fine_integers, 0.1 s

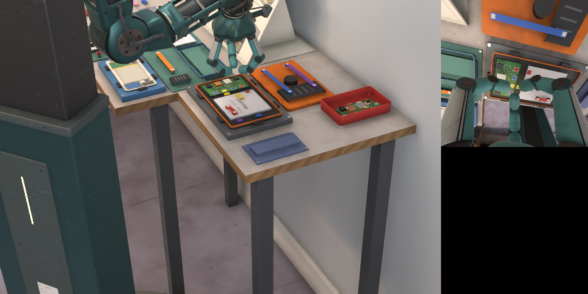R 403 -115 63, 0 0 -100, -84 -54 0, 18, tips 0 -17 136, 15 9 137, -15 9 137. Base. Camera -898 -744 836, 74 38 -56, 44 -90 -4
40286,-11476,6265,-27506,15118,62,1768,0,-1722,13631,1486,858,13673,-1476,852,13650,0,0,0

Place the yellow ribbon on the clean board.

39338,-11834,6224,-26240,17231,55,1778,0,-1720,13661,1505,849,13667,-1458,880,13693,-7,0,0
